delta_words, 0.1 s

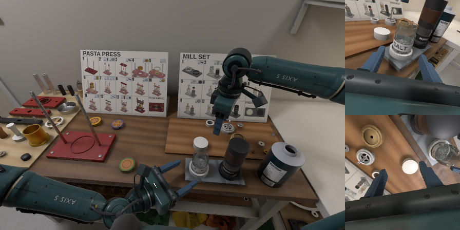R 161 354 377, 0 100 -1, -51 -1 -86, 69. L 37 439 247, 80 18 57, 58 -1 -82, 72. Base. Camera 494, 0 64 77, 100 0 0

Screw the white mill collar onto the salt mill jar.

R right 27 down 9 away 34 ccw 27 L right 0 B500500500
